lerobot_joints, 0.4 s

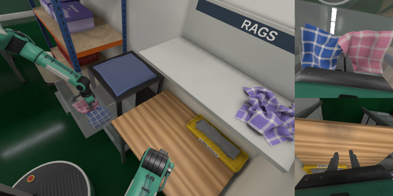R joints 37 34 -49 90 45 -68 8, 664 -200 914, 36 21 -91, -51 86 0, 32. L joints 26 51 -69 84 58 -51 48, 451 358 700, 3 -12 -99, -26 96 -12, 3. Torso joints 801. Base. Camera 464 -350 1575, 34 56 -76, 90 -42 9
{"right_j1.pos": 37.3, "right_j2.pos": 34.4, "right_j3.pos": -49.3, "right_j4.pos": 89.6, "right_j5.pos": 45.1, "right_j6.pos": -68.1, "right_j7.pos": 8.1, "right_grip.pos": 29, "left_j1.pos": 25.6, "left_j2.pos": 51.0, "left_j3.pos": -68.6, "left_j4.pos": 83.6, "left_j5.pos": 57.9, "left_j6.pos": -50.9, "left_j7.pos": 48.3, "left_grip.pos": 3, "t1.pos": 801.1, "forward.pos": 0.0, "left.pos": 0.0, "turn_left.pos": 0.0}

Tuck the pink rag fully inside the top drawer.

{"right_j1.pos": 37.4, "right_j2.pos": 34.4, "right_j3.pos": -49.3, "right_j4.pos": 89.7, "right_j5.pos": 45.1, "right_j6.pos": -68.2, "right_j7.pos": 8.2, "right_grip.pos": 29, "left_j1.pos": 30.5, "left_j2.pos": 45.2, "left_j3.pos": -74.1, "left_j4.pos": 83.0, "left_j5.pos": 45.3, "left_j6.pos": -66.4, "left_j7.pos": 60.6, "left_grip.pos": 2, "t1.pos": 800.5, "forward.pos": 0.0, "left.pos": 0.0, "turn_left.pos": 0.0}
